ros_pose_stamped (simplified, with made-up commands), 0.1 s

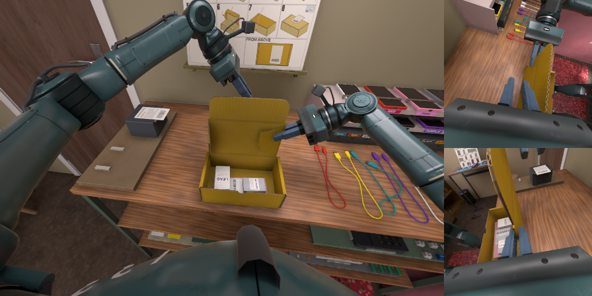R 526 -94 174, -6 87 -50, 100 7 1, 6. L 573 7 274, 4 -58 -81, -100 -6 0, 17. Base. Head 8 45. Camera 110 11 519, 70 10 -71, 14 -99 0
right_pose: {position: {x: 0.5255, y: -0.0941, z: 0.1742}, orientation: {x: -0.589, y: -0.633, z: -0.344, w: 0.365}}
right_gripper: {position: 0.0064}
left_pose: {position: {x: 0.5731, y: 0.0071, z: 0.2742}, orientation: {x: 0.694, y: -0.651, z: 0.225, w: 0.210}}
left_gripper: {position: 0.0170}
base: {forward: 0.0000, left: 0.0000, turn_left: 0.000}
head: {pan: 0.141, tilt: 0.786}

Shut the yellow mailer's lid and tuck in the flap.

right_pose: {position: {x: 0.5255, y: -0.0942, z: 0.1742}, orientation: {x: -0.589, y: -0.633, z: -0.344, w: 0.365}}
right_gripper: {position: 0.0068}
left_pose: {position: {x: 0.5704, y: -0.0380, z: 0.2743}, orientation: {x: 0.695, y: -0.654, z: 0.220, w: 0.201}}
base: {forward: 0.0000, left: -0.0002, turn_left: 0.000}
head: {pan: 0.143, tilt: 0.786}
